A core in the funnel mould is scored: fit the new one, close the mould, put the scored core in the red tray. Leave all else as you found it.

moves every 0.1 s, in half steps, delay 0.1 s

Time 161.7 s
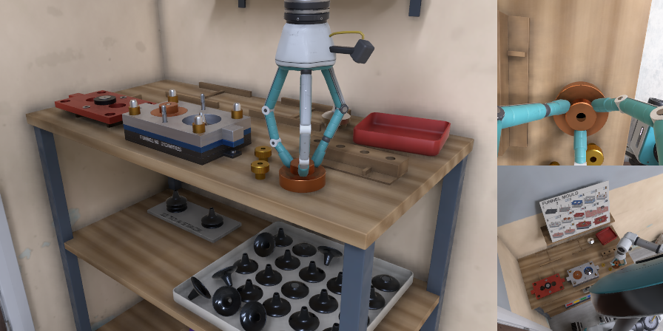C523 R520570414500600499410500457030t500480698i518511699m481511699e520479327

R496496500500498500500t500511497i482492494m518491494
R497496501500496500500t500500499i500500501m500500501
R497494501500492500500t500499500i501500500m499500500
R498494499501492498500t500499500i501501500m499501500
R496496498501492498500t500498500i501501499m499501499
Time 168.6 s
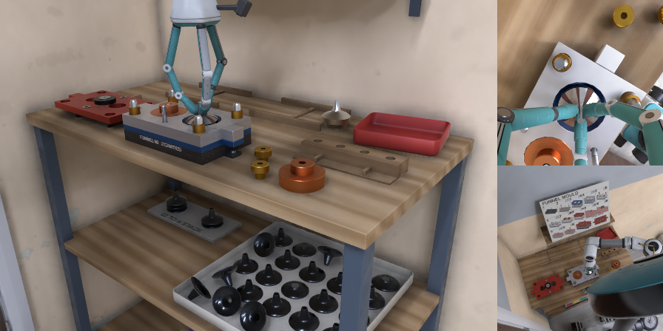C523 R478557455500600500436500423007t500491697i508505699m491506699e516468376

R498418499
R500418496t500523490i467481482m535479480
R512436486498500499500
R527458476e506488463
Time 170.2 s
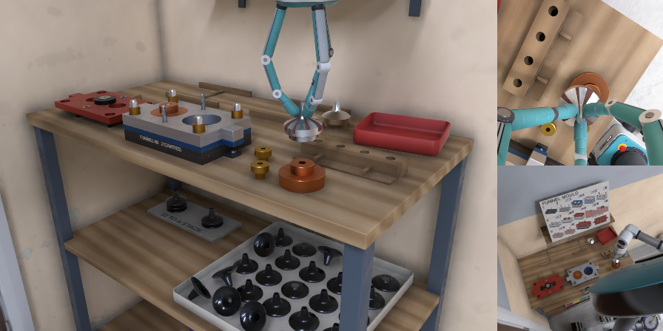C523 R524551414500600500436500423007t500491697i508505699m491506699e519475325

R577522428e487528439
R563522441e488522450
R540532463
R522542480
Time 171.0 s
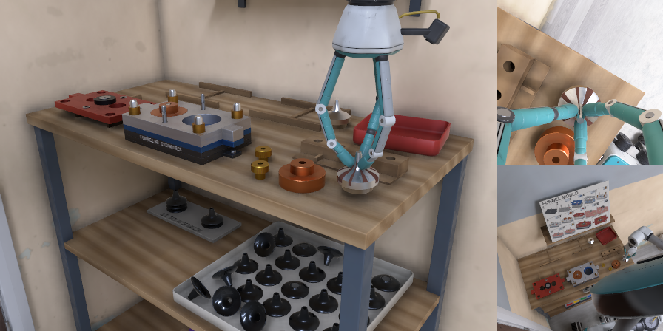C523 R537565402500600500436500423007t500491697i508505699m491506699e517482316

R497510501
hold
hold
R496498500500504500500t500517494i474487488m527483486
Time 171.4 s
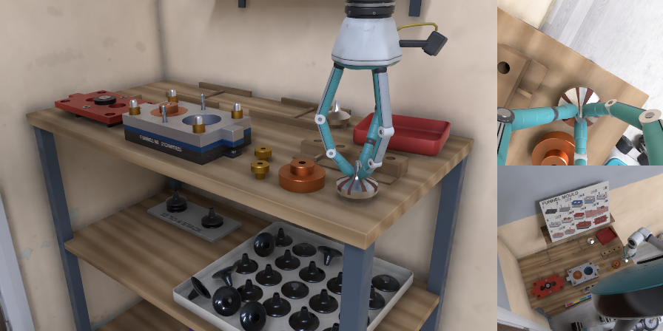C523 R537567402500600500436500423007t500490698i508505699m491506699e517482316

R497498501500506500500t500506498i491495496m509494496
R496498500500508500500t500499500i501500500m499500500
R497496501500508500500i501501500m499501500
R497496501500508500500t500499500i501501500m499501500
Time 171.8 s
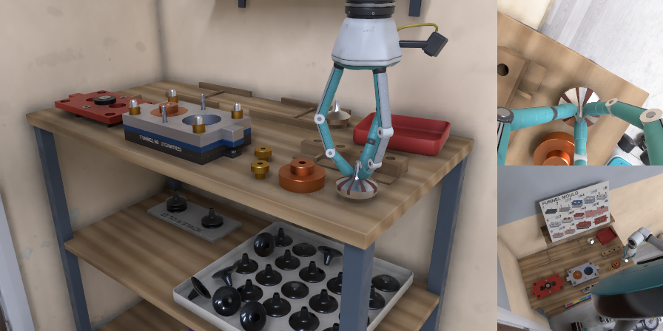C523 R537567402500600500433500426012t500488698i511506699m489507700e517482316

R497494501500508500500t500499500i501501500m498501500
R496486500t500494500i505504500m494503500
R497476501t500491501i507504500m493504500
R496458507501500498500t500493501
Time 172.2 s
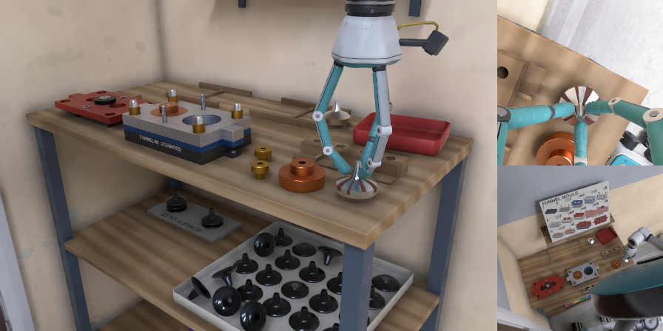C523 R537566402500600500431500428024t500482698i515509699m484510700e517482316

R498446517504498497500t500497501
R498448542508498493500m499500500
R498462567512498490500
R499480595516498486500e512480550
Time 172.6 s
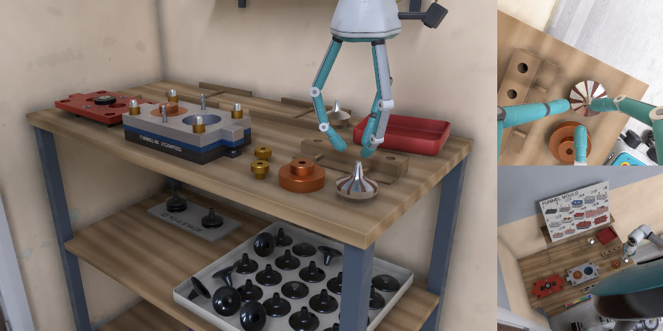C523 R538558409503600504431505427030t500479699i518510699m482511700e517480319

R501492614518496483500
R500496623521496482500
R499498629522496480500
R499498629524496481500
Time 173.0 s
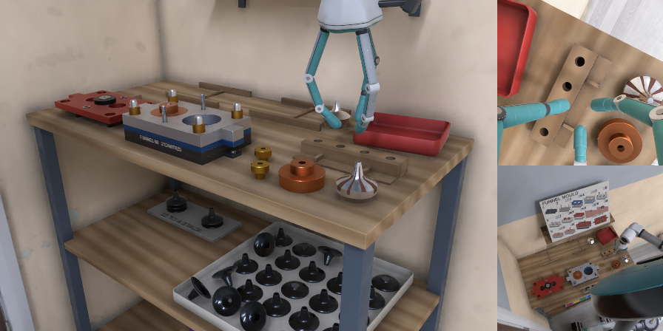C523 R539557430513598515434520427030t500479699i518510699m482511700e520477331

R499498629524496481500
R500498627524498481500
R499500629524498481500e504498577
R499500629522498480500
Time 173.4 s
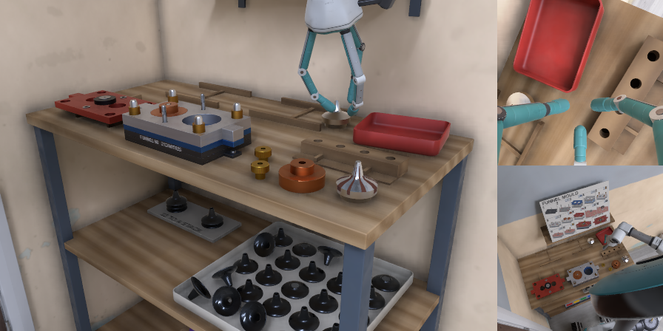C523 R540557453523593528439536430030t500479699i518510699m482511700e522476345

R500500624522496480500
R499498613521496482500
R498498594517498484500
R498502567513498489500
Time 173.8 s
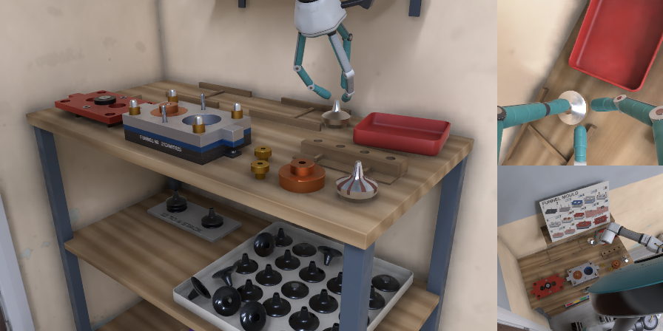C523 R542557474532586539444550434030t500479699i518510699m482511700e521476359

R498506542508500493500
R499506520
hold
hold
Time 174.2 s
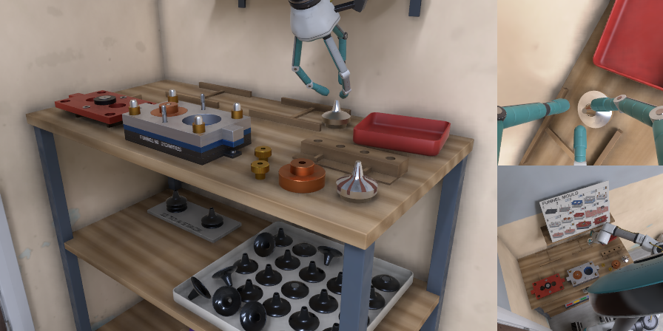C523 R542558480535584542446554436030t500479699i518510699m482511700e521477363

hold
R496510503501500498500t500503500i498499500m502499500
R499522506t500504499i495497499m506497498
R499530506501498498500t500513496i484491494m517490494
R500532504t500502499i497499499m503498499
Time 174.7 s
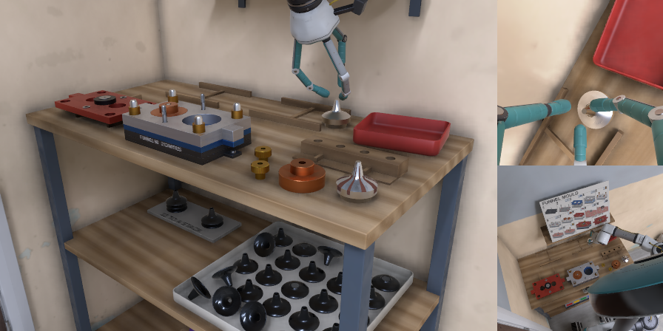C523 R542561481535584542446555436021t500483699i515508699m486509698e521479363

R498530504t500496501i504503502m495503502
R498528504t500493503
R498516504
hold
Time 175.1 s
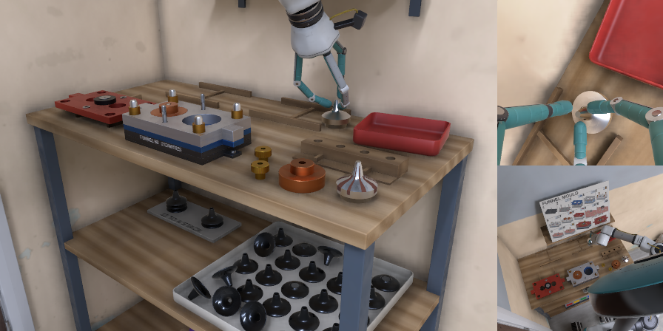C523 R542566481535584542447555436023t500482699i515509699m485509699e521481364

hold
R496498498
hold
Rt500503500i498498500m502499500
R496498498t500506500i496497500m504498500
